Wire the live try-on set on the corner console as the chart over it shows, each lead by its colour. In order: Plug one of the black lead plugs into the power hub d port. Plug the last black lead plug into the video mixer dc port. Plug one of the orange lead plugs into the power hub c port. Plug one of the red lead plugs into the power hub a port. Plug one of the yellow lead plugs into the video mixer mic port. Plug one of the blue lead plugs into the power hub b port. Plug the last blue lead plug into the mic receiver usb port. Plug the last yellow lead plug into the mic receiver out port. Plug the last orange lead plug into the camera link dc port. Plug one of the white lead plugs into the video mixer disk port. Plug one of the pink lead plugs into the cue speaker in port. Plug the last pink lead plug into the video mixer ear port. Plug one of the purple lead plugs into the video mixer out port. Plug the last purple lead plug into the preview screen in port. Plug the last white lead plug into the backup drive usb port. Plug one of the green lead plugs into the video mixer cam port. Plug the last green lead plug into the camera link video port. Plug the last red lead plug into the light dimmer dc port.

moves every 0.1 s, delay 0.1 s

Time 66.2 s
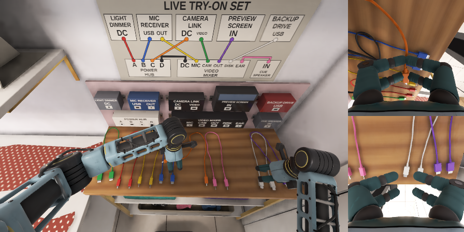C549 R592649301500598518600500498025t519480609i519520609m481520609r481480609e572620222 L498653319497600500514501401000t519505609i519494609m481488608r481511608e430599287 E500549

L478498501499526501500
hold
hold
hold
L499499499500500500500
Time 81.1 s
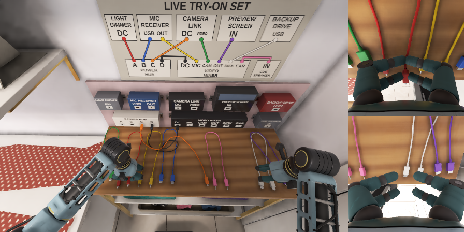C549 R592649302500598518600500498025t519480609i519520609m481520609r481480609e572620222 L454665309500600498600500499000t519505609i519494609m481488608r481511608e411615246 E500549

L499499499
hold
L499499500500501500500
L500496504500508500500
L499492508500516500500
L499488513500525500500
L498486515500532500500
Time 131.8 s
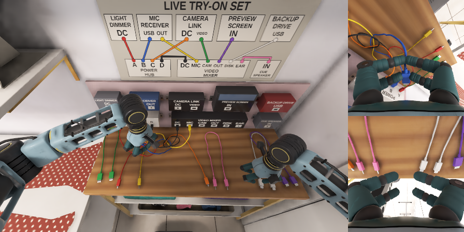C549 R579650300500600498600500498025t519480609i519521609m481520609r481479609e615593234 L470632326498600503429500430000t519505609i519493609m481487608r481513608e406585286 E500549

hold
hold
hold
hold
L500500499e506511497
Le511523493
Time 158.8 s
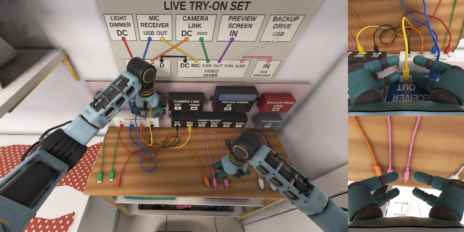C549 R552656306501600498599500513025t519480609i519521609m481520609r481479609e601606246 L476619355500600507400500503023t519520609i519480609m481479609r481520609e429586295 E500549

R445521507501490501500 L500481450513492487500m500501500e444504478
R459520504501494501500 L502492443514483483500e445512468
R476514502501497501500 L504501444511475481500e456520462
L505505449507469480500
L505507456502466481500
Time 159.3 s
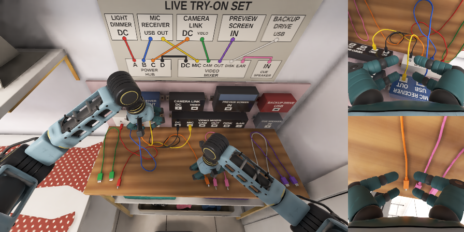C549 R534663310501600498597499524025t519480609i519521609m481520609r481479609e587613256 L478614337516595527403520485024t519521610i519480609m481480609r481520609e411590286 E500549

L504509461499465482500
L502511465495464484500
L499512468493464486500
L496512471492465485500
L493513474492465485500
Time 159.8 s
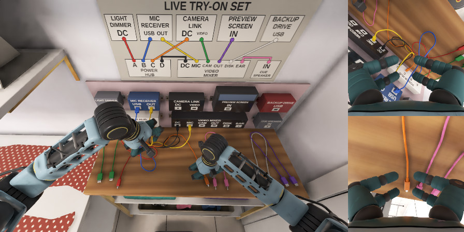C549 R533664310500600499597500525025t519480609i519521609m481520609r481479609e586613256 L478618322522591534430539440024t519521610i519480609m481480609r481520609e404599273 E500549

L489513478491465487500
L486514481488465490500
L483514484485464492500
L480514486484464493500
L478513488486464493500
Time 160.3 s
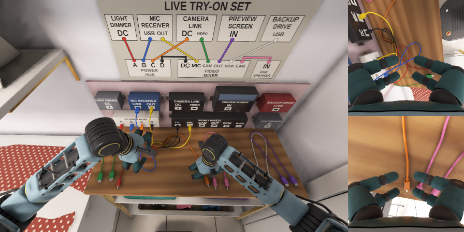C549 R533664310500600499597500525025t519480609i519521609m481520609r481479609e586613256 L473624314521593530476535409024t519521610i519480609m481480609r481520609e403605262 E500549

L476513490488464492500
L474513491489463493500
L472513492488463494500
L471513493489463494500
L470513493490463493500
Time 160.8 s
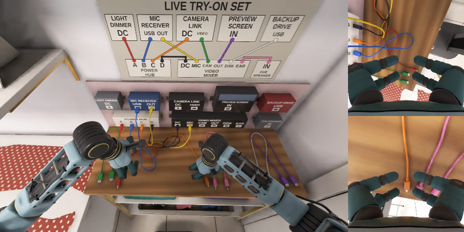C549 R533664310500600499597500525025t519480609i519521609m481520609r481479609e586613256 L462629310518596522529517406024t519521610i519480609m481480609r481520609e402608252 E500549

L469512494493463490500
L467512494495463489500
L465513494496464489500
L463514493495464489500
L462516493494464490500
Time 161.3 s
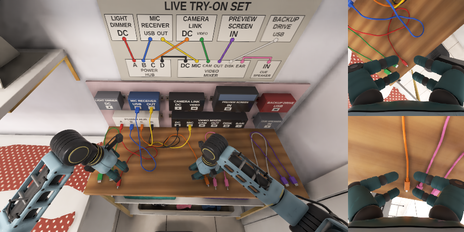C549 R533664310500600499597500525025t519480609i519521609m481520609r481479609e586613256 L449635308521595522574500433024t519521610i519480609m481480609r481520609e400609237 E500549

L460518493493464491500
L458522493491464493500
L458525493489466496500
L462526494489471499500
L469524496490477501500
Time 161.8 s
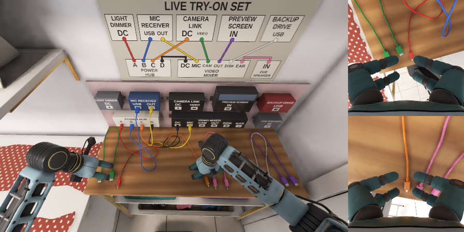C549 R533664310500600499597500525025t519480609i519521609m481520609r481479609e586613256 L432643306521596521596484479024t519521610i519480609m481480609r481520609e404610223 E500549

L481517498493486502500
hold
L498502499
hold
hold
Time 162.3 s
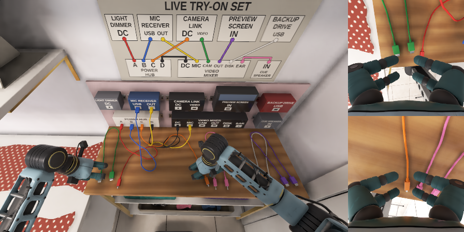C549 R533664310500600499597500525025t519480609i519521609m481520609r481479609e586613256 L425649306516597516599484496024t519521610i519480609m481480609r481520609e405611222 E500549

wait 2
R502500499
L501500500
R502500499
hold
L501499499
hold
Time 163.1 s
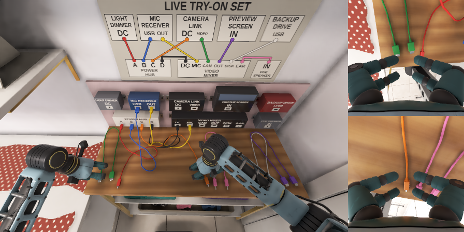C549 R534664310500600499597500525025t519480609i519521609m481520609r481479609e586613256 L425649306516597516599484496024t519521610i519480609m481480609r481520609e405611223 E500549

hold
R502507498500502500500
R503514497500503500500
R502518497500503500500
R501516498
R501513499
R500509499
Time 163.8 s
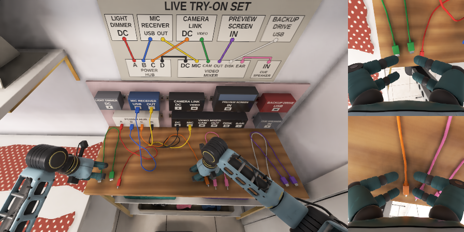C549 R534669310501600498598500522025t519480609i519521609m481520609r481479609e586614254 L425649306516597516599484496024t519521610i519480609m481480609r481520609e405611223 E500549

hold
R500502499
hold
Ri500499500
Rr500501500
hold
Rt500504500i500495500m500495500r500505500
hold
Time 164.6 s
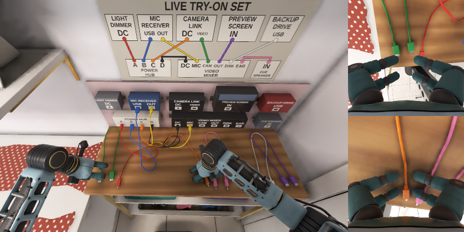C549 R534671310500600499598500521023t519480609i519520609m481520609r481480609e586614254 L425649306516597516599484496024t519521610i519480609m481480609r481520609e405611223 E500549

R501502499t500504500r500505500
Rt500504501i500496501m500495501r500505501
Rt500504501i500496501r500505501
Rt500504501i500496501m500495501r500505501
Rt500505500i500495500m500501500r500499500
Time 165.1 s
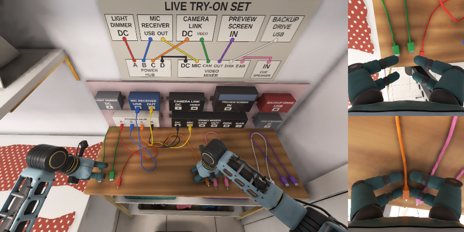C549 R534671310500600499598500522011t519487609i519514609m481513609r481487609e586614254 L425649306516597516599484496024t519521610i519480609m481480609r481520609e406611223 E500549

R500501499t500505500i500495500m500501500
Rt500505500i500495500
R500499499t500504500i500496500
R501498499t500505500i500495500
R501497499t500505500i500495500
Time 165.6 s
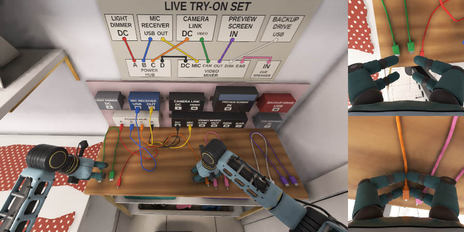C549 R534671310500600499598500522000t519493609i519508609m481514609r481486609e586614254 L425649306516597516599484496024t519521610i519480609m481480609r481520609e405611223 E500549

R500494499t500501499i500499499m500499499
R500491499500499500500t500505496i500493494m500492496r500507496
R499484499500494500500t500509492i500487489m500487491r500513492
R498476499500486500500t500511490i500483485m500484488r500516488
R495469501500477500500i500484486
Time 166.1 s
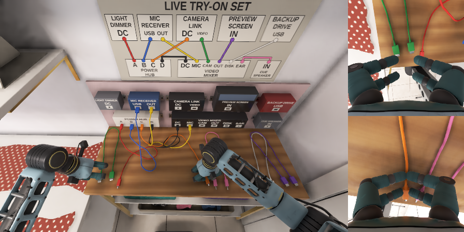C549 R534668310500600499597500523000t519494610i519507609m481512608r481488608e586614254 L425649306516597516599484496024t519521610i519480609m481480609r481520609e405611223 E500549

R492464502499470500500m500486489r500514489
R489462503500465499500i500485487e502488526
R486462504501463499500
R484464504504462498500
R483466504506462498500
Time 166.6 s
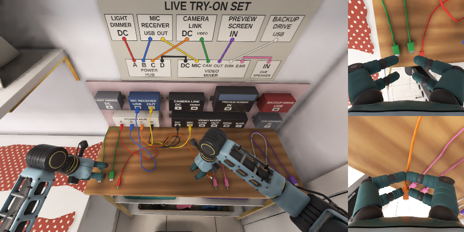C549 R531654311502600500580499560000t519495609i519507609m481511608r481488608e588610262 L425649306516597516599484496024t519521610i519480609m481480609r481520609e405611223 E500549

R481468504508462497500
R480470503509461496500
R479472503510461495500
R478474503509462494500
R477476504509462493500
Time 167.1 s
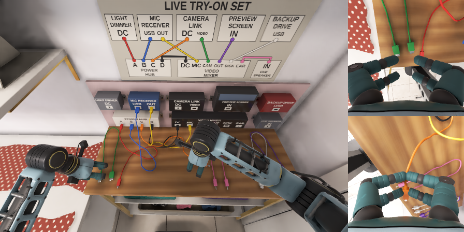C549 R523641313504599512535487593000t519495609i519507609m481511608r481488608e586605271 L425649306516597516599484496024t519521610i519480609m481480609r481520609e405611223 E500549

R477478504508462492500
R478480504506462492500
R479481505504463491500e488481525
R479481507500463491500e488474529
R480482510497463492500e487468531
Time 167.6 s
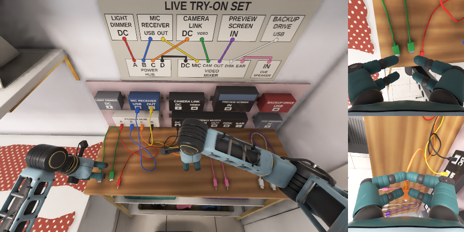C549 R513632316504597525480476595000t519495609i519507609m481511608r481488608e582599281 L425649306516597516599484496024t519521610i519480609m481480609r481520609e405611223 E500549

R482483513493462492500
R484484516492462493500
R487486520491462494500
R491487524491462495500
R495489528491462496500
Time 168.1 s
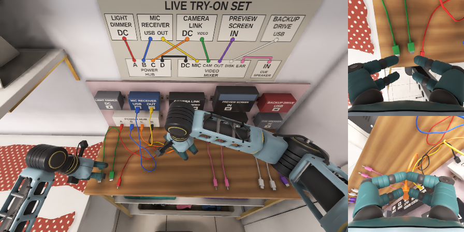C549 R506625322504598519431489572000t519495609i519506609m481511608r481488608e576588292 L425649306516597516599484496024t519521610i519480609m481480609r481520609e406611222 E500549

R498491531491462497500
R501493534491462498500
R503495537493463499500
R504496537496468499500
R504498536498475500500
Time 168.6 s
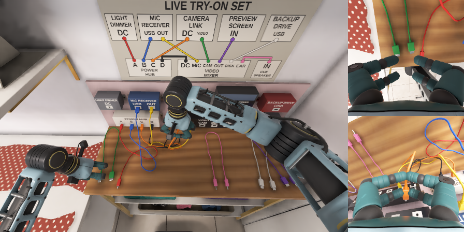C549 R504622335501600506403500526000t519495609i519506609m481511608r481488608e571579297 L425649306516597516599484496024t519521610i519480609m481480609r481520609e406611222 E500549

R503499530500484500500
R502500523
R502500514
hold
R501499502
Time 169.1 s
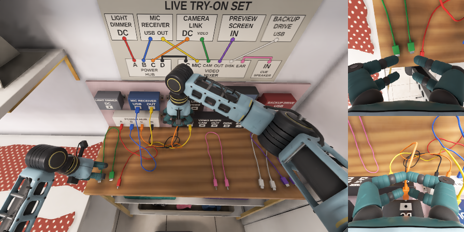C549 R505622347500600504400500503000t519495609i519506609m481511608r481488608e567575299 L425649305516597516599484496024t519521610i519480609m481480609r481520609e406611222 E500549

hold
hold
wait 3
R501500499
R501500502501499500500
R501500505
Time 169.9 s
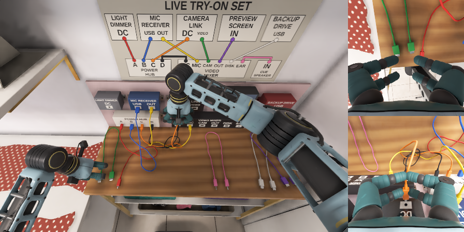C549 R505622348500600505400500503000t519495609i519506609m481511608r481488608e566575299 L425649305516597516599484496024t519521610i519480609m481480609r481520609e406611222 E500549

R502499508501499500500
R502499508501499500500
R502499508
R501499506501500500500
R501500506
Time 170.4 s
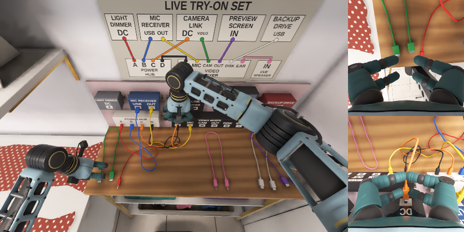C549 R506622351500600506400500501000t519495609i519506609m481511608r481488608e565574299 L425649305516597516599484496024t519521610i519480609m481480609r481520609e406611222 E500549

R501500506
R501499506
R501499506
hold
hold
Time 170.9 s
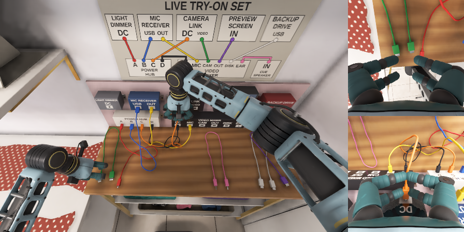C549 R506622354500600506400500502000t519495609i519506609m481511608r481488608e563573301 L425649306516597517599484496024t519521610i519480609m481480609r481520609e406611223 E500549

hold
hold
R502500505
R502501507
R501501509
R502501510
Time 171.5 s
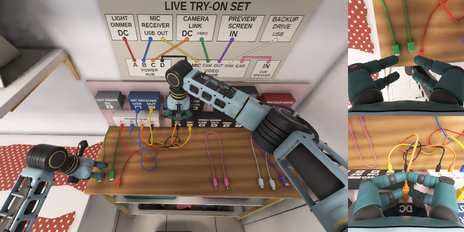C549 R506622355500600506400500502000t519495609i519506609m481511608r481488608e562573301 L425649306516597517599484496024t519521610i519480609m481480609r481520609e405611224 E500549

R501501509
hold
hold
hold
R501501503
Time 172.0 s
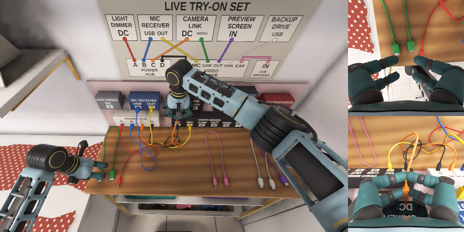C549 R505622357500600507400500502000t519495609i519506609m481511608r481488608e561573302 L425648306516597517599484496024t519521610i519480609m481480609r481520609e405611224 E500549

R501500500
R501500497
R501500496
R501500496
hold
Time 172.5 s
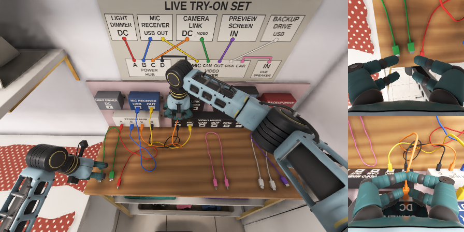C549 R506622354500600507400500502000t519495609i519506609m481511608r481488608e563573300 L425649306516597516599484496024t519521610i519480609m481480609r481520609e405611223 E500549

hold
hold
R501499499t500507493i500488489m500488491r500512491
R501499500t500498497i500498495m500497496r500504496
Rt500487500i500511499m500507500r500494500
R501497499t500484501i500516501m500511501r500490501
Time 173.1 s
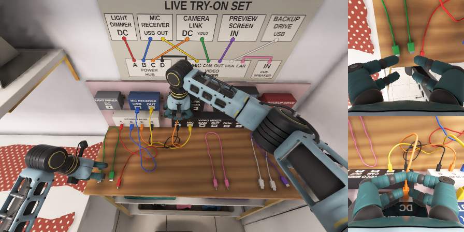C549 R506622354500600506400500502000t519494608i519506608m481511608r481488608e563573300 L425649305516597516599484496024t519521610i519480609m481480609r481520609e406611222 E500549

R501491497t500485502i500516502m500511501r500489501
R501484493501500500500t500493501i500509501m500507501r500493501
R501477478506500500500m500502500
R500475461511501500500r500500501e530502496
R499482445515508501500r500501500e535509492
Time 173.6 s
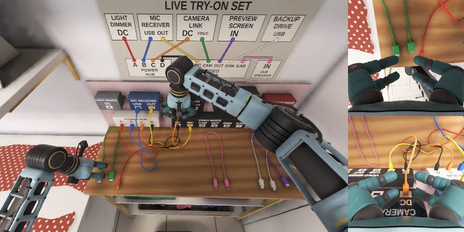C549 R506618352500600508400500502028t519478609i519522609m481522609r481477609e565572300 L425649305516597516599484496024t519521610i519480609m481480609r481520609e406611222 E500549

R499494436516517502500e529514490
R499505437516525505500
R499512441515531508500
R502517448515533510500
R507519453516535512500
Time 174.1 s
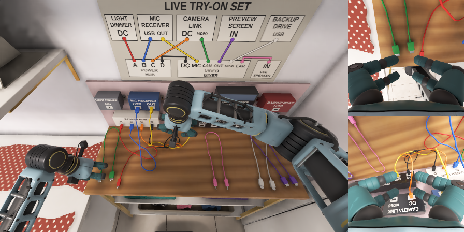C549 R505615330502595531403494525029t519478609i519522609m481522609r481478609e576579296 L425649306516597516599484496024t519521610i519480609m481480609r481520609e405611222 E500549

R514521460516535514500
R521521466516534516500
R527520474516534518500
R531519480515533519500
R534517485508533519500e532516471
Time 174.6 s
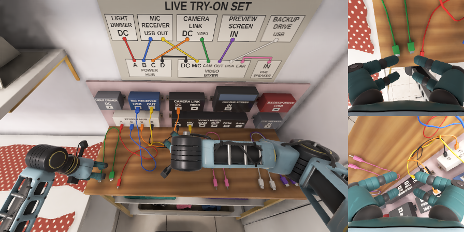C549 R510623315504586551430466563029t519478609i519522609m481522609r481478609e583590287 L425649306516597516599484496024t519521610i519480609m481480609r481520609e406611222 E500549

R537516488500533520500e534510470
R538514492493533520500
R539513494491534520500
R540512496490534519500
R541512497490534518500
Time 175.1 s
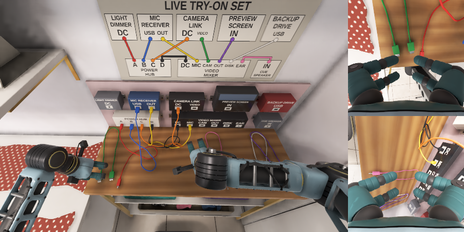C549 R525630310505586550479452585029t519478609i519522609m481522609r481478609e597595274 L425649306516597516599484496024t519521610i519480609m481480609r481520609e405611223 E500549

R542512498490535516500
R543512499490535515500
R544512500490536514500
R545512501490536514500e528480473
R545513501491537513500e526477475
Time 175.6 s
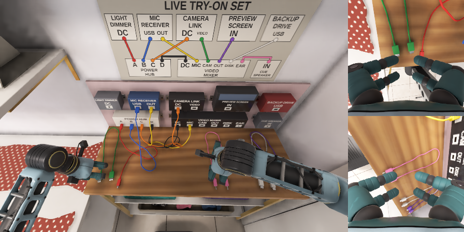C549 R542635309504594534534466588029t519478609i519522609m481522609r481478609e610592261 L425649306516597516599484496024t519521610i519480609m481480609r481520609e405611223 E500549

R546513500491537512500
R548514500491537510500
R549515500490537509500
R551517500490537507500
R549517500491535506500
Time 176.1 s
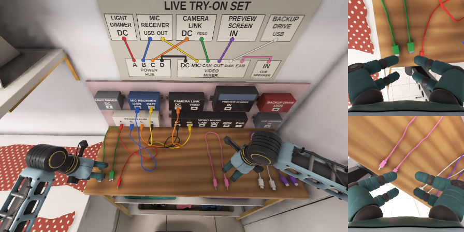C549 R561641309502598519579487560029t519478609i519522609m481522609r481478609e619582251 L425649306516597516599484496024t519521610i519480609m481480609r481520609e405611223 E500549

R536512499494525504500
R519506499497514502500
hold
R501500499
hold
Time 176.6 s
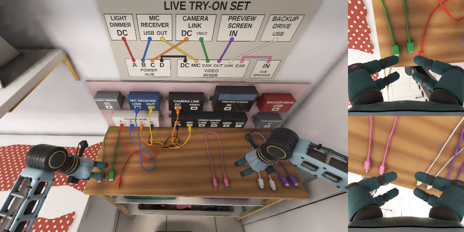C549 R574646309501599510595496531029t519478609i519522609m481522609r481478609e622576246 L425648306516597516599484496024t519521610i519480609m481480609r481520609e405611223 E500549

hold
hold
hold
Re497510496
Re493521491
Re487534485
